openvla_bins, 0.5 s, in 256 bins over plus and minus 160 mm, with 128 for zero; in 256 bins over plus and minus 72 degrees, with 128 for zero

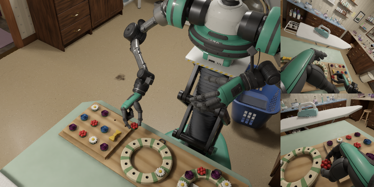R -27 134 1214, 22 97 4, -94 22 -24, 17, tips 15 24 124, 15 68 125, 7 43 65, -10 41 58, -22 41 52. L 207 -14 960, -75 -4 66, 51 -67 54, 96, tips 15 12 123, 21 -106 124, 4 -106 125, -13 -107 122, -28 -104 102. Camera 1021, 1 -73 -69

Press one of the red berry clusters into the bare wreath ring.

183 171 83 128 127 127 6 128 128 128 128 128 128 128 129 128 128 129 127 128 129 127 128 128 128 128 128 128 255 128 128 128 128 128 128 128 128 128 128 128 128 128 128 128
